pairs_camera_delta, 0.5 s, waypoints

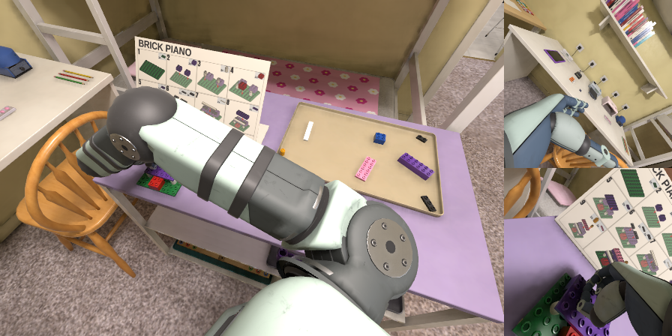R -279 -14 708, -2 59 81, 33 -76 56, 0, tips 14 33 89, 17 41 90, 5 37 55, -8 35 48. L -506 168 288, -16 -84 52, 94 -28 -18, 81, tips 13 10 103, 18 -89 104, 3 -89 105, -11 -90 102. Base. Head -47 53. Camera 590, 0 -60 -80

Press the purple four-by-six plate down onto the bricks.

R: position x=+1 y=-2 z=-5 rotation rx=-0.6 ry=+0.3 rz=-0.3 grip=+1 thumb thumb_x=+2 thumb_y=+7 thumb_z=-2 index index_x=+1 index_y=-5 index_z=-2 middle middle_x=+0 middle_y=+0 middle_z=-1 ring ring_x=+0 ring_y=+1 ring_z=-1 | L: position x=-1 y=-1 z=+3 rotation rx=-0.1 ry=+0.0 rz=+0.0 | base forward=+0 left=+0 turn_left=+0.0 | head pan=+0.2 tilt=+0.0
